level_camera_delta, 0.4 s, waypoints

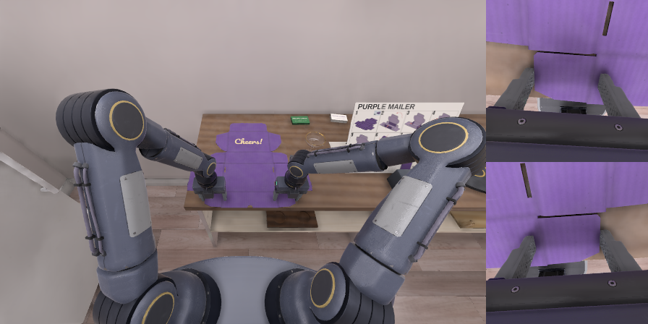R 171 697 361, -4 100 0, 100 4 0, 77. L -117 697 361, 5 100 0, 100 -5 0, 77. Base. Head 0 52. Camera 1511, 0 79 61, 100 0 0

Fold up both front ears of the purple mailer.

R487500488500499503498 L497500488500500498498 B500500500 E500500
